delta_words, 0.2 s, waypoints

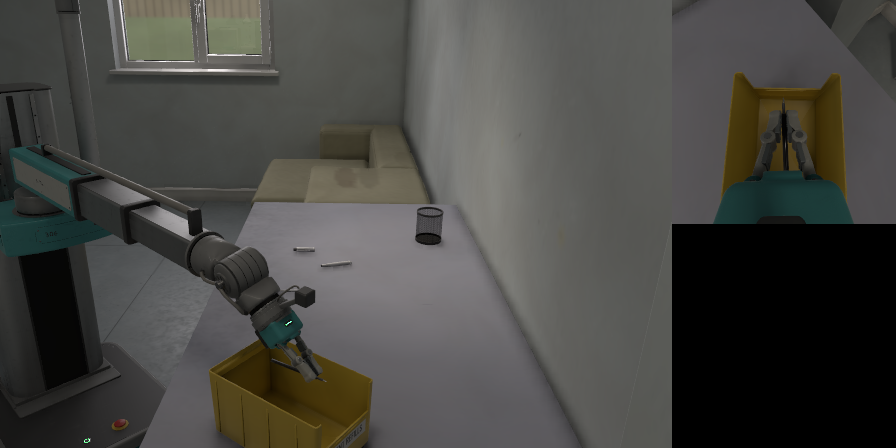R -35 552 780, 59 70 -39, -55 0 -84, 5. Camera 703, 0 36 93, 100 -1 0

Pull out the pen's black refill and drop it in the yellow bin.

R left 5 up 1 near 7 tipaway 0 close 5
